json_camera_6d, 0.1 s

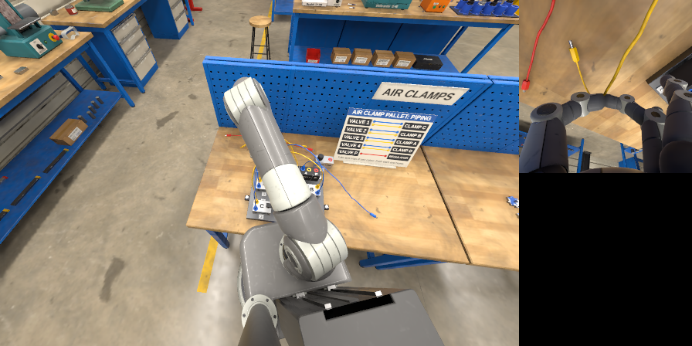R -65 -173 1036, -13 64 76, 54 69 -49, 0, tips 0 -12 158, 30 95 177, 0 5 162, -30 94 176. Base. Camera 890, 0 -52 -85
{"arm": {"position": [-0.065, -0.173, 1.036], "rotation": [0.832, -0.347, 0.434, 0.540, 0.687, -0.485], "gripper": 0.000, "thumb": [0.000, -0.012, 0.158], "index": [0.030, 0.095, 0.177], "middle": [0.000, 0.005, 0.162], "ring": [-0.030, 0.094, 0.176]}, "base": [0.000, 0.000, 0.000]}

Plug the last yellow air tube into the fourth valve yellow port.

{"arm": {"position": [-0.071, -0.148, 1.069], "rotation": [0.834, -0.345, 0.432, 0.536, 0.692, -0.484], "gripper": 0.000, "thumb": [0.000, 0.013, 0.138], "index": [0.030, 0.095, 0.177], "middle": [0.000, -0.033, 0.125], "ring": [-0.030, 0.094, 0.176]}, "base": [0.000, 0.000, 0.000]}
